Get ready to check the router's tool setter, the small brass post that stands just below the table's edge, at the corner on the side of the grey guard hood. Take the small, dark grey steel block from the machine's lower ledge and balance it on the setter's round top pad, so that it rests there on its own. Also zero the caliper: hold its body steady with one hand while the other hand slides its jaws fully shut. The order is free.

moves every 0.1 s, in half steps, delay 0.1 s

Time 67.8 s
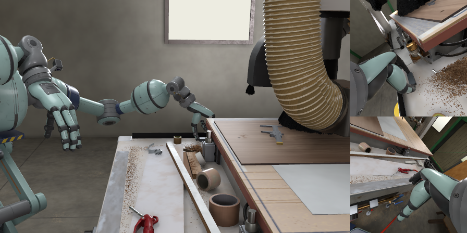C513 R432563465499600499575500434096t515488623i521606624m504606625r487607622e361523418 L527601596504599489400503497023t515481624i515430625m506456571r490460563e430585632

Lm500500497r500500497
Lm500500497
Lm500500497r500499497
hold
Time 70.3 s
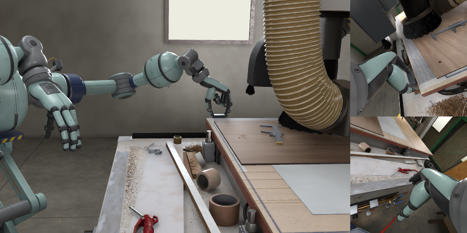C513 R432563465499600499575500434096t515488623i521606624m504606625r487607622e361523418 L538576583504599490401503489023t515481624i515430626m506455563r490458556e445557628

hold
hold
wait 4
L496500504
L496502504
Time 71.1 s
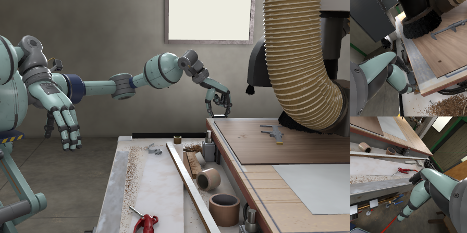C513 R432563465499600499575500434096t515488623i521606624m504606625r487607622e361523418 L538576583505599490401503489023t515481624i515430626m506455563r490458556e445558628

L496506502
L496508502
L496506502
hold
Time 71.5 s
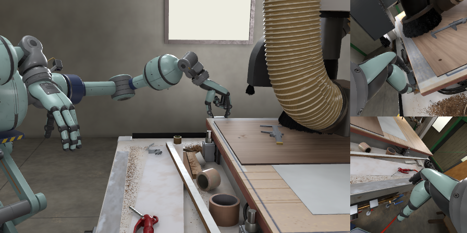C513 R432563465499600499575500434096t515488623i521606624m504606625r487607622e361523418 L538578583505599490401503489023t515481624i515430626m506455563r490458556e444559629

hold
hold
L496500502
L496502502
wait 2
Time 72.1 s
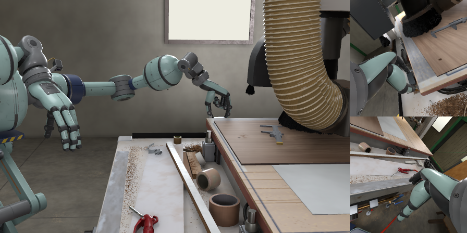C513 R432563465499600499575500434096t515488623i521606624m504606625r487607622e361523418 L538578583505599490401503489023t515481624i515430626m506455563r490458556e444560629

hold
Lt500494499i501506499
Lt500501500i500501500
Li500499500
hold
Lt500501500i500499500
Li500499500
Lt500505500i500495500m500500501r500500501
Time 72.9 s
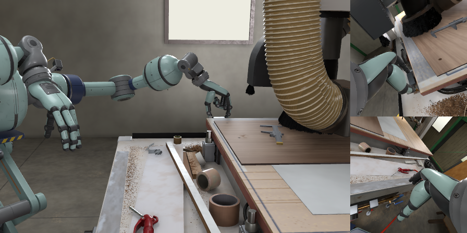C513 R432563465499600499575500434096t515488623i521606624m504606625r487607622e361523418 L538578583505599490401503489026t515483624i515428626m506455563r490458556e444560629

Lt500507500i500491500m500501505r500502505
Lt500505500m500500506r500503506
Lt500502500m500500506r500502506
Lt500499500m500500506r500500505
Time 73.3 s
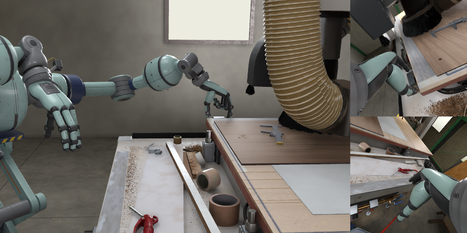C513 R432563465499600499575500434096t515488623i521606624m504606625r487607622e361523418 L538578583505599490401503489036t515489624i515419626m506456568r490460561e444560629

Lm500501505r500499504
L496488502
L496470502
L496456500
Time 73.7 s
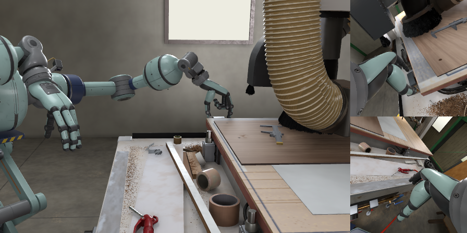C513 R432563465499600499575500434096t515488623i521606624m504606625r487607622e361523418 L538576584504599490401503489035t515488624i515419626m506457574r490459565e445558628

L496450500
L496452502
L496458502
L496472502
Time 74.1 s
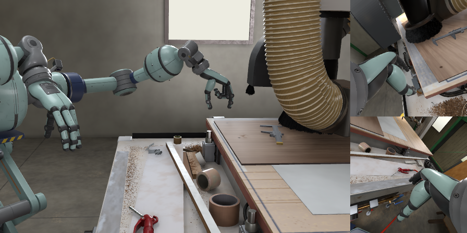C513 R432563465499600499575500434096t515488623i521606624m504606625r487607622e361523418 L538566583505599490401503489035t515488624i515419626m506457574r490459566e446553627

L496486502
hold
hold
hold
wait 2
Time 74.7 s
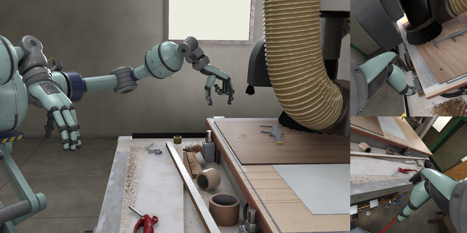C513 R432563465499600499575500434096t515488623i521606624m504606625r487607622e361523418 L538564583505599490401503489035t515488624i515419626m506457574r490459566e446552627

L494500504
hold
L494498504
L494498504
Re502510498 Le508488492
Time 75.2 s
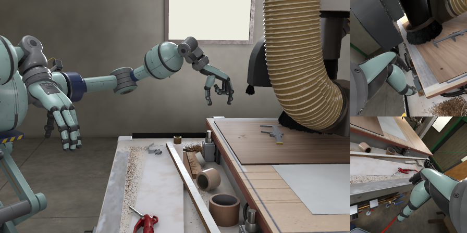C513 R432563465499600499575500434096t515488623i521606624m504606625r487607622e361523418 L538564584505599490401503489035t515488624i515419626m506457574r490459566e446552627

L494500504
Le510492490
L492500506e506490494
L492502506502500500500e506492494
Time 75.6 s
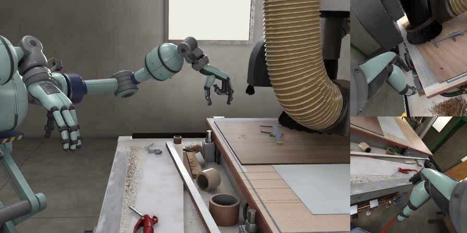C513 R432563465499600499575500434096t515488623i521606624m504606625r487607622e361523418 L538564584504599490401503489035t515488624i515419626m506457574r490459566e448557625

Le508500490
L492500506500500500500e510504488
Le512512484
L490504504e514518480
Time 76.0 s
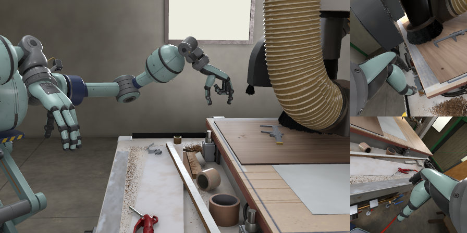C513 R432563465499600499575500434096t515488623i521606624m504606625r487607622e361523418 L538564584504599490401503489035t515488624i515419626m506457574r490459566e450561622

L492502502
hold
hold
hold
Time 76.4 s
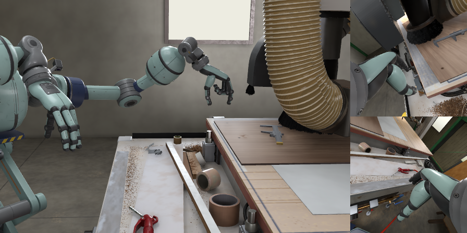C513 R432563465499600499575500434096t515488623i521606624m504606625r487607622e361523418 L538564584504599490401503489035t515488624i515419626m506457574r490459566e451563621

Lt500501500i500499500
Lt500506501i500493501
Lt500515501i500484500
Lt500519499i500480498
Lt500518498i500484497
hold
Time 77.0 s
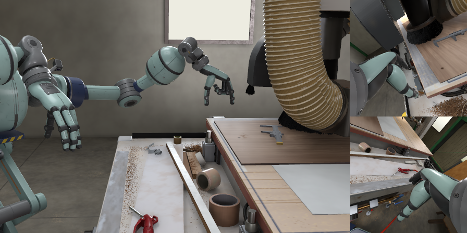C513 R432563465499600499575500434096t515488623i521606624m504606625r487607622e361523418 L538564584504599490401503489056t515501625i515403626m506457574r490459566e451563621

hold
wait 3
Rt502501500i500502499
Rt527518502i501506497m500506499r500502499
Rt554548492i503523487m500519496r499511496
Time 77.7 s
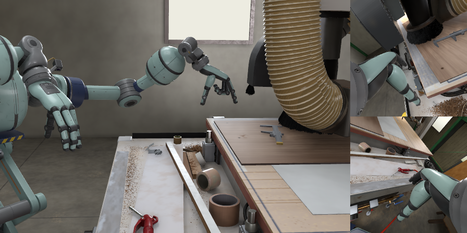C513 R432563465499600499575500434096t517489623i521605624m504607625r487607622e361523418 L538564584504599490401503489071t515512623i515395624m506457574r490459566e451563621

Rt556575473i505533479m500534488r497525488
Rt524588456i505532475m500533484r496528484
Rt488571459i503520481m501521486
Ri501508492m501510491r498510492
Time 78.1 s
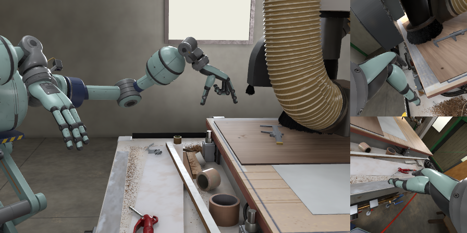C513 R432563465499600499575500434060t581563598i526635606m504640614r485631611e361523418 L538564584504599490401503489071t515512623i515395624m506457574r490459566e451563621

Ri501504495m500508492r499508492
Rt492505498r499506493
Ri500502497
Ri500501499
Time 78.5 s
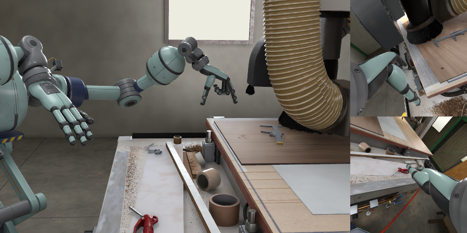C513 R432563465499600499575500434030t558603575i527643598m504653603r483643599e361523418 L538564584504599490401503489071t515512623i515395624m506457574r490459566e451563621

Rt499501499
hold
hold
hold
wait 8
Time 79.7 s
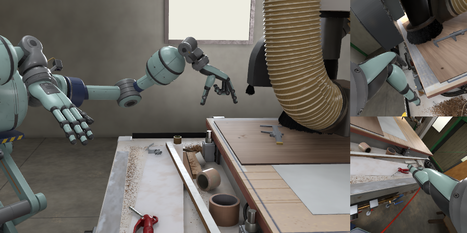C513 R432563465499600499575500434029t555604574i527644597m504653602r482645597e361523418 L538564584504599490401503489071t515512623i515395624m506457574r490459566e451563621

hold
hold
hold
hold
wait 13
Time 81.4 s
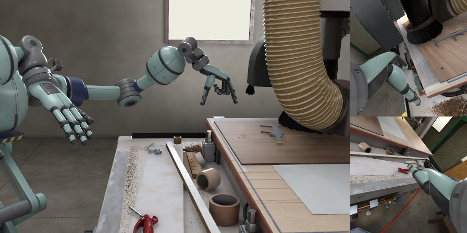C513 R432563465499600499575500434029t555604574i527644597m504653602r482645597e361523418 L538564584504599490401503489071t515512623i515395624m506457574r490459566e451563621

R512504504498494496500 L498504490498502500500t500493502i500508502
R528510507496488490500 L507506474496504500500t500490502i500512502
R544514509496482486500 L513508460494506498500t500487501i500513501
R552518509494478482500 L517508446492508496500t500489499i500511495
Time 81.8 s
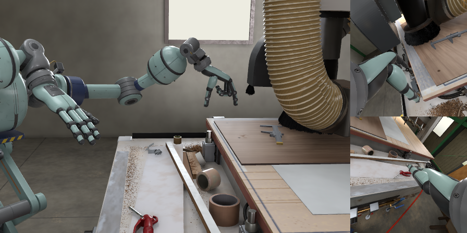C513 R438565466505600498580494440029t555604574i527644597m504654602r482645597e363525418 L541565578504599488400503492055t515502625i515407626m506457574r490459566e452561620

R556520511494476480500 L522508436492510496500t500491495i500510489
R558520511494476480500 L524506433492510496500t500491489i500509485
R558520509494476480500 L524506431490510498500t500491485i501509487
R558520509494474480500 L526506431490510498500t501491487i501504493
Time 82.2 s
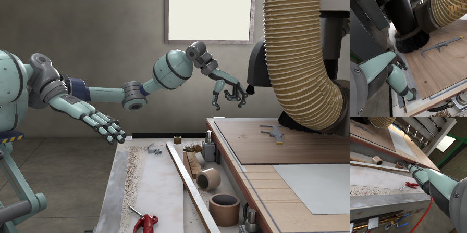C513 R451570468520598496588481456029t555604574i527644597m504654602r482645597e365531418 L546566562505598481400505499035t515489614i515421610m506457574r490459566e459565609

R558520509495474478500 L526508431492510496500t501495493i501504498
R558520511495476478500 L524508433492510496500t501496497i501503500
R558522511494476480500 L524508433492508498500t500497499i500503500
R558520511494474480500 L526508433490508498500t500498499i500503499
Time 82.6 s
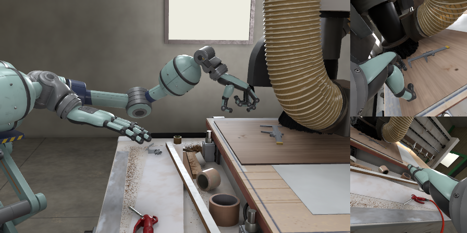C513 R464574470534594497590466474029t555604574i527644597m504654602r482645597e367538418 L552567547505597476400507506026t516482607i517426608m506457574r490459566e464568596

R558522509494474480500 L526508433490510496500i500500499
R562522507495476478500 L528508433492510496500t500499500
R570522510494478480500 L534508437494508498500
R578524510496480482500 L541510443494506498500i500500501
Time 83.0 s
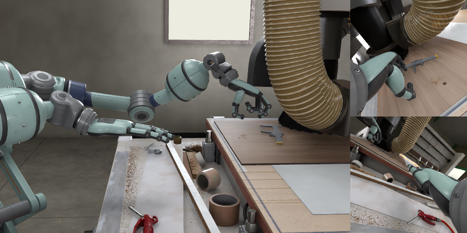C513 R477578472546589500588454490029t555604574i527644597m504654602r482645597e369544419 L558569534505595470401509512025t516481607i517426607m506457574r490459566e467568587

R586520508498486488500 L549514453
R588516506498492492500 L551516463
R584512506 L543514477498500500500
R576510506 L530512487
